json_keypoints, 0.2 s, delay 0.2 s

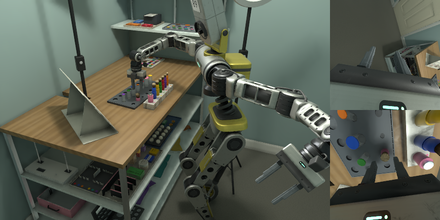R 434 -309 899, 0 0 -100, -89 45 0, 44. L 63 757 1089, 71 4 -70, 45 -80 41, 50. Base. Camera 360 1239 1606, -6 -87 -49, -100 7 0
{"right": {"points": [433.4, -309.0, 1018.9, 462.2, -323.3, 899.0, 405.3, -294.6, 898.8]}, "left": {"points": [-22.9, 751.7, 1172.8, 78.5, 729.0, 1103.2, 46.9, 785.0, 1074.5]}, "base": [0.0, 0.0, 0.000]}

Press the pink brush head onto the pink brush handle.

{"right": {"points": [433.3, -308.9, 968.0, 462.0, -323.2, 848.0, 405.2, -294.5, 847.9]}, "left": {"points": [-22.8, 751.7, 1172.6, 78.6, 729.1, 1103.0, 47.0, 785.0, 1074.3]}}
